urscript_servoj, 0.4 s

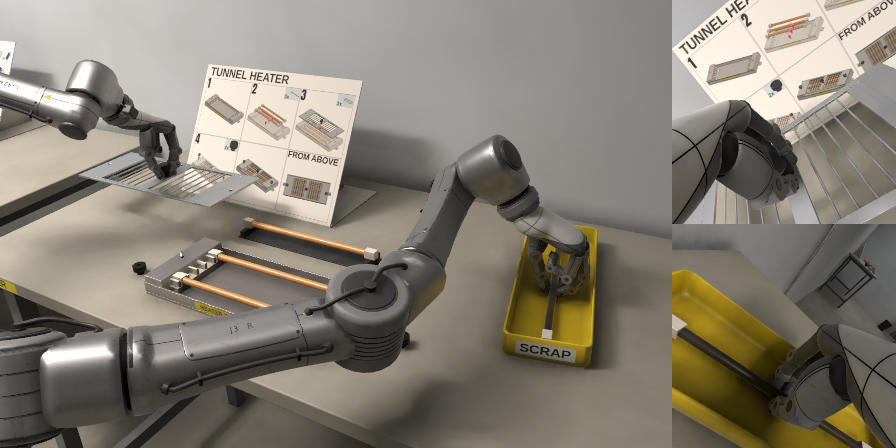R joints 67 59 -48 54 41 -95 82, 741 -645 15, -1 0 -100, 16 -99 0, 7, tips 17 38 134, 26 61 135, 7 61 135, -11 46 60. L joints 122 59 -115 108 82 -47 76, 710 147 108, 0 -4 -100, -100 6 0, 11, tips 16 -37 133, 26 -63 135, 6 -66 135, -11 -42 62. Torso joints 526. Base. Camera -192 -807 605, 76 46 -46, 49 -87 -6
servoj([1.1768, 1.0326, -0.8429, 0.9410, 0.7180, -1.6607, 1.4351]) # right
rq_move(238) # right
set_thumb([0.017, 0.038, 0.134]) # right
set_index([0.026, 0.061, 0.135]) # right
set_middle([0.007, 0.061, 0.135]) # right
set_ring([-0.011, 0.046, 0.060]) # right
servoj([2.1340, 1.0268, -2.0112, 1.8834, 1.4383, -0.8253, 1.3279]) # left
rq_move(228) # left
set_thumb([0.016, -0.037, 0.133]) # left
set_index([0.026, -0.063, 0.135]) # left
set_middle([0.006, -0.066, 0.135]) # left
set_ring([-0.011, -0.042, 0.062]) # left
set_torso([0.526])
set_base([0.000, 0.000, 0.0000])

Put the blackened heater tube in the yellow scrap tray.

servoj([1.1760, 1.0311, -0.8436, 0.9383, 0.7189, -1.6590, 1.4348]) # right
rq_move(230) # right
set_thumb([0.016, 0.037, 0.134]) # right
set_index([0.026, 0.063, 0.135]) # right
set_middle([0.008, 0.064, 0.135]) # right
set_ring([-0.011, 0.045, 0.061]) # right
servoj([2.1353, 1.0265, -2.0104, 1.8823, 1.4405, -0.8266, 1.3261]) # left
rq_move(255) # left
set_thumb([0.013, -0.050, 0.129]) # left
set_index([0.025, -0.057, 0.133]) # left
set_middle([0.007, -0.059, 0.132]) # left
set_ring([-0.011, -0.043, 0.062]) # left
